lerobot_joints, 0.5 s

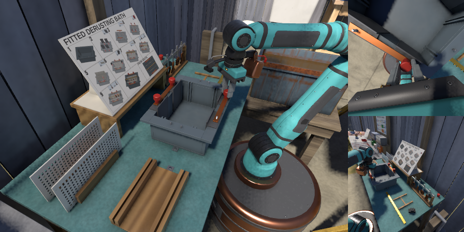R joints -42 -30 116 0 94 168, 270 189 157, 0 0 -100, 81 -58 0, 28. Base. Camera 84 910 639, 39 -65 -65, -86 -52 0
{"j1.pos": -42.2, "j2.pos": -30.3, "j3.pos": 116.2, "j4.pos": -0.2, "j5.pos": 94.2, "j6.pos": 167.7, "grip.pos": 26, "forward.pos": 0.0, "left.pos": 0.0, "turn_left.pos": 0.0}

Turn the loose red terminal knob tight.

{"j1.pos": -42.1, "j2.pos": -30.3, "j3.pos": 116.5, "j4.pos": -0.1, "j5.pos": 94.0, "j6.pos": 157.1, "grip.pos": 33, "forward.pos": 0.0, "left.pos": 0.0, "turn_left.pos": 0.0}
